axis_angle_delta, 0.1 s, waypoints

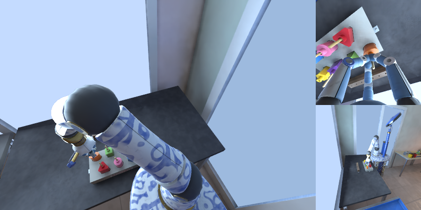R 395 298 124, 0 1 -100, 91 41 1, 0, tips 0 -4 145, 7 5 146, -8 4 145. Base. Camera 10 116 802, 59 -30 -75, -45 -89 0

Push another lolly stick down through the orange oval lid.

position: 0.0 0.0 -0.6; rotation: -0.95 0.32 0.01 0.5; thumb: 0.0 0.6 -0.3; index: -0.9 -0.5 -0.5; middle: 0.9 -0.5 -0.6
base: 0.1 0.0 0.0
